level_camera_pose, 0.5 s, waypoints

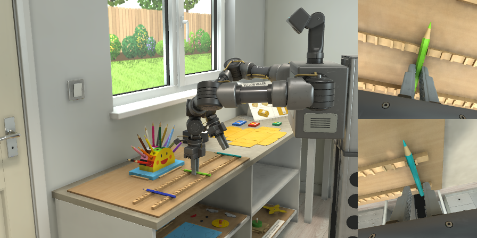R 226 548 1929, 42 87 -28, 55 0 83, 22. L 61 584 1662, 0 100 0, 55 0 83, 9. Base. Camera 614, 0 20 98, 100 2 0
R556637732542587472555500583022 L515646666500600500555500583009 B500500500

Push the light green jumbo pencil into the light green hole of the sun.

L515642665496600503554500584000
